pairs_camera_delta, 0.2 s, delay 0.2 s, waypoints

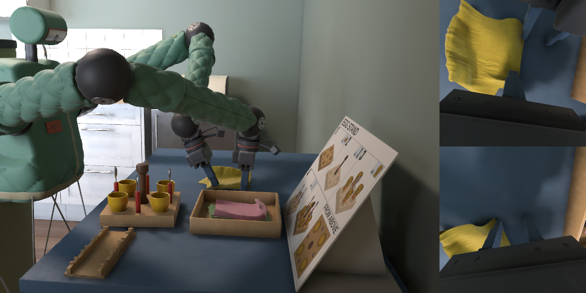R 74 127 1294, -9 98 20, -10 19 -98, 44. L -16 113 1336, 44 89 15, -10 22 -97, 0. Base. Camera 419, 2 -98 -22

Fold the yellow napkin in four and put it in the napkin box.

R: position x=+0 y=+3 z=+1 rotation rx=-0.5 ry=+0.2 rz=-0.1 grip=+1 | L: position x=-4 y=+0 z=+0 rotation rx=+0.3 ry=-0.1 rz=+0.6 | base forward=+0 left=-1 turn_left=+0.0
